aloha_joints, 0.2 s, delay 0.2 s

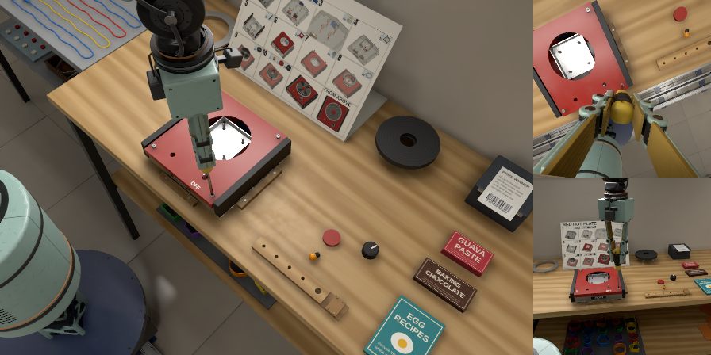R joints 92 11 125 0 43 168, 9 -527 225, 0 0 -100, -99 -16 0, 30. Torso joints 75. Base. Camera -534 -585 947, 54 -6 -84, -12 -99 0
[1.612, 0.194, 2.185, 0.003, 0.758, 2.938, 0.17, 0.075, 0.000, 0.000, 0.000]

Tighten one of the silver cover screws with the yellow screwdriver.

[1.612, 0.189, 2.178, 0.003, 0.774, 2.808, 0.11, 0.075, 0.000, 0.000, 0.000]
